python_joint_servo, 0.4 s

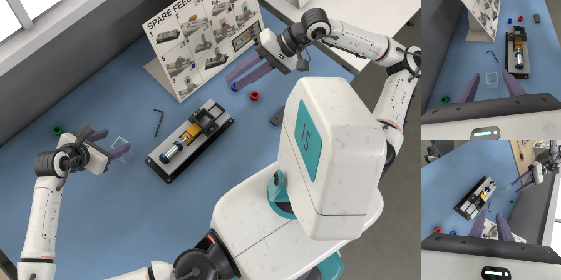R joints 79 64 -57 119 -68 69 -90, 424 -116 248, 19 69 -69, 50 54 68, 30. L joints 93 76 -90 109 -65 59 -37, 479 239 151, 28 -58 -77, -90 -44 1, 66. Torso joints 304. Base. Camera 0 277 1197, 30 -24 -92, -53 -85 4
right.servo_j([1.384, 1.112, -1.002, 2.077, -1.183, 1.199, -1.566])
right.gripper.move(0.030)
left.servo_j([1.627, 1.321, -1.570, 1.901, -1.141, 1.033, -0.640])
left.gripper.move(0.066)
torso.move(0.304)
base.move(0.000, 0.000, 0.000)

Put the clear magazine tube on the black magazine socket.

right.servo_j([1.381, 1.114, -1.003, 2.079, -1.185, 1.196, -1.567])
left.servo_j([1.604, 1.295, -1.653, 1.900, -1.169, 0.934, -0.659])
torso.move(0.306)
